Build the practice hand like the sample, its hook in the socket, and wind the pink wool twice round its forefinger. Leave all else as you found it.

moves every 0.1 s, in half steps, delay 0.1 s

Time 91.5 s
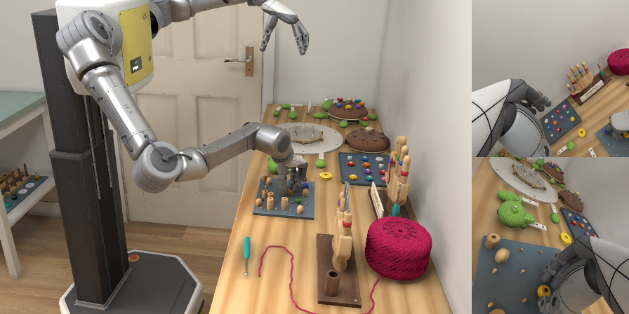C526 R540679556500600500569500572021t515532635i526569636m507569635r489544571e450626490 L534576591500600500402500522104t509510633i525388635m506387635r489387631e518543685

R498502501t501506500i500494500m500496501
R500502500i500493500m500495500
Rt501505500i500493500m500494500
R497500499t500504499i499497499m500498499
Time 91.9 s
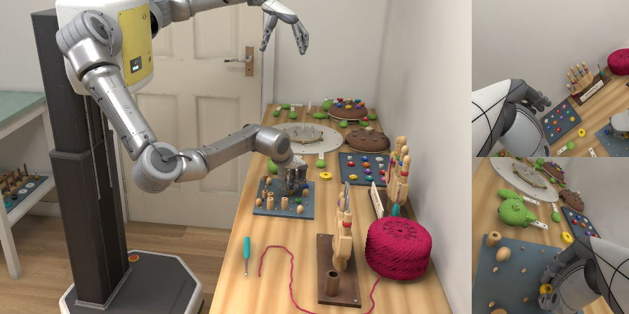C526 R540680556500600500569500572014t516535635i526564636m507566636r489544571e449627491 L534576591500600500402500522104t509510633i525388635m506387635r489387631e518543685

Rt501510497i498496498m500497498r500500498
Rt502516494i498494497m500494496r500500497
Rt502516495r500500497
Rt501514495i499492497r500500497
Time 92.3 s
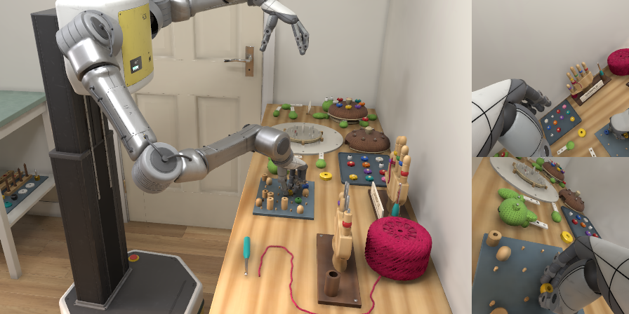C526 R540680556500600500569500572011t516537634i526564636m507565635r489544568e449627491 L534576591500600500402500522104t509510633i525388635m506387635r489387631e518543685

R498492501t501513495r500500497
R498480501t501513495i498492497r500500497
R499456498t501514496r500501497
R500428496t501514496r500501497
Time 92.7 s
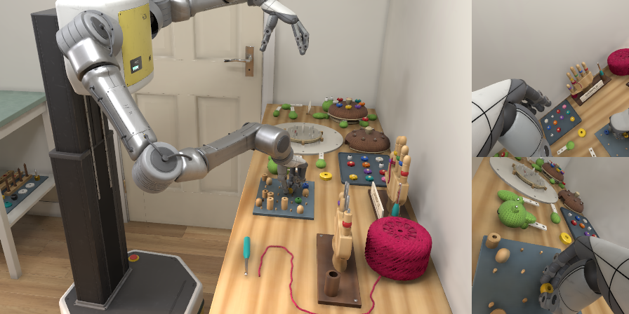C526 R540678556500600500569500572011t516537634i526564635m507565635r489544565e449626490 L534576591500600500402500522104t509510633i525388635m506387635r489387631e518543685

R506416476500504500500t501514496r500501497
R515420447500508500500t501514496
R523428424500510500500t501514496r500501498
R527436412500512500500t501514496
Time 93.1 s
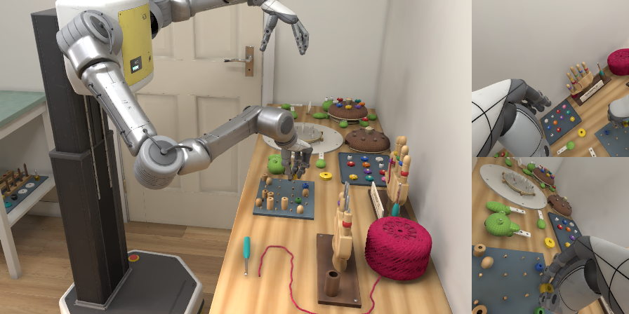C526 R543661548501600500572499569011t516537634i526564635m507565635r489545561e451620484 L534576591500600500402500522104t509510633i525388635m506387635r489387631e518543685

R529440406502514499500t501514496r500501499
R529444406502514499500t501514496
R529444406500514500500t501514496
R529444406500514500500t501514495
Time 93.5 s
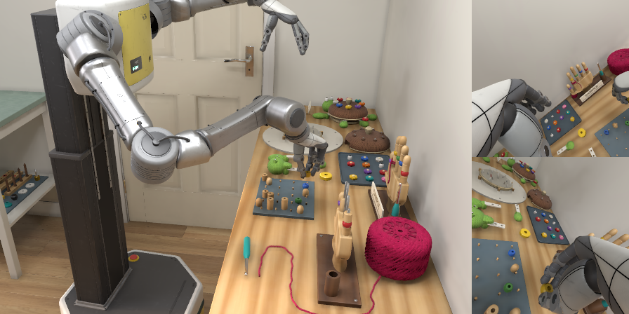C526 R549649529501600501578498562011t516537634i526564635m507565635r489546560e451611475 L534576591500600500402500522104t509510633i525388635m506387635r489387631e518543685

R528444409499512498500t501514495
R528442407499512498500t501514495
R529442406500514500500t501514496
R530442408500514500500t501514496
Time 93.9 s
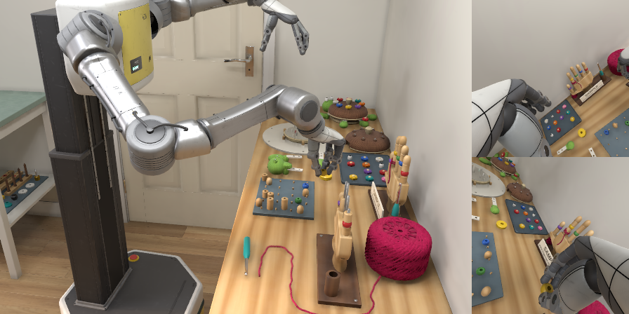C526 R556638509502600501584498555011t516537634i526564635m507565635r489546560e451602469 L534576591500600500402500522104t509510633i525388635m506387635r489387631e518543685

R528444409499514498500t500514496
R527446412499512498500t500514496m500494498
R522464426499510498500t500514495
R514492454499508498500t500514495
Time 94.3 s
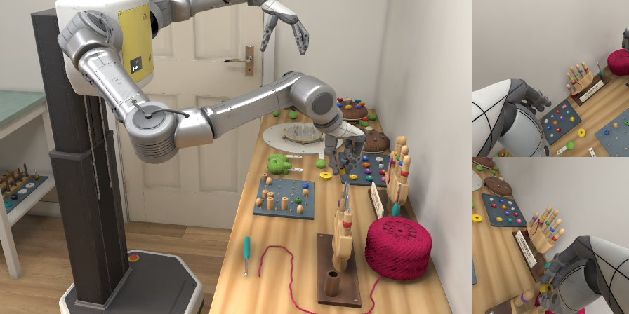C526 R563627490502600502588497547011t516537634i526564635m507565635r489546560e454593466 L534576591500600500402500522104t509510633i525388635m506387635r489387631e518543685

R506508476t500514496
R501506493t500514496
Rt500514496
Rt500514496
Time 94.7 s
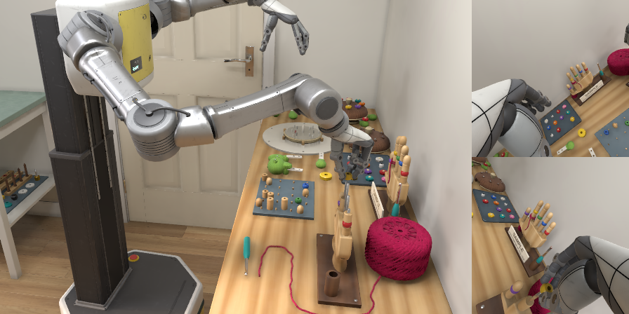C526 R564628485503600501590497544011t516537634i526564635m507565635r489546560e454591466 L534576591500600500402500522104t509510633i525388635m506387635r489387631e518543685

Rt500514496
Rt500514496
Rt500514495
R496500501497500499500t500514495
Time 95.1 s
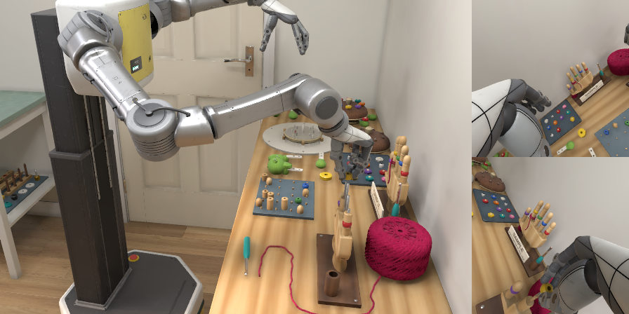C526 R564628485503600501590497544011t516537634i526564635m507565635r489546560e454592466 L534576591500600500402500522104t509510633i525388635m506387635r489387631e518543685

R494504502493500499500t500514495
R495506504t500514496
R497506503t500514496
R499506503t500514496
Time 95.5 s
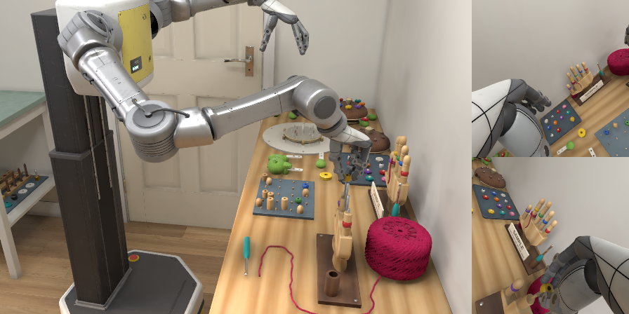C526 R564629485504600498590498544011t516537634i526564635m507565635r489546560e454592466 L533576591500600500402500522104t509510633i525388635m506387635r489387631e518543685

R498506501t500514496
R498506501t500514496
R496504501t500514495
R496504501t500514495i499493498
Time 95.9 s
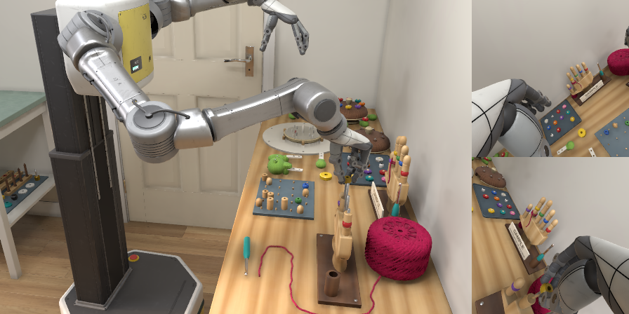C526 R564630485504600498590498544011t516537634i526564635m507565635r489546560e454593466 L533576591500600500402500522104t509510633i525388635m506387635r489387631e518543685

Rt500514495
Rt500514496
Rt500513495
R499500503t500513495
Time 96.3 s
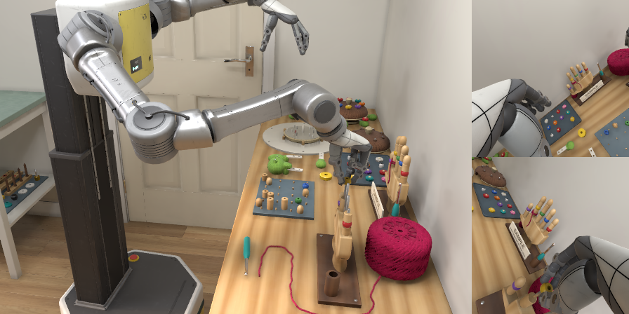C526 R564631485504600498590498544011t516537634i527564636m507566636r489546560e454593466 L534576591500600500402500522104t509510633i525388635m506387635r489387631e518543685

R499518503t500513495
R498536501t500513496
R498544501t500513496
R498538501t500510497i498494498m499495498
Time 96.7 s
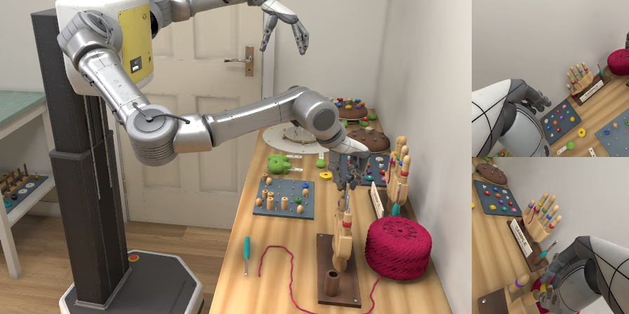C526 R564636485503600498590498544011t516537634i527564636m507566636r489546560e454595467 L534576591500600500402500522104t509510633i525388635m506387635r489387631e518543685

R496524501t500503499i499498499m500498499
R496510501t500499500i500501500m500501500
hold
R499498503i500501500m500501500
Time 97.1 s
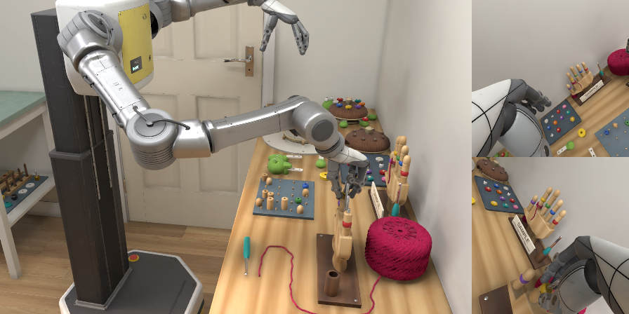C526 R564641485504600498590498544014t516536634i527565636m507567636r489546560e453598468 L534576591500600500402500522104t509510633i525388635m506387635r489387631e518543685

Rt500499500i500501500m500501500
Rt500497500i500503500m500503500
Rm500503500
Rr500500501
